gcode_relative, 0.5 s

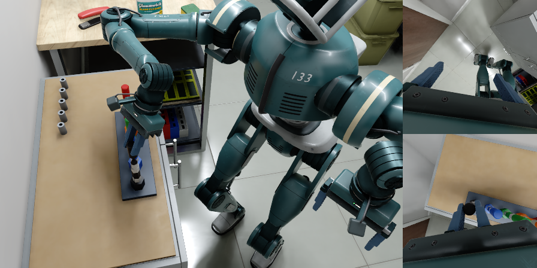R 454 -176 206, 43 -4 -90, -9 -100 0, 23. L 298 320 276, 0 0 -100, 0 -100 0, 110. Base. Camera 751 322 939, -48 -43 -77, -70 71 4

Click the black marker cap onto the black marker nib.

T1 G91 G1 X-0.1 Y0.8 Z-20.1 A-0.1 B-0.2 C0.0 S0.0
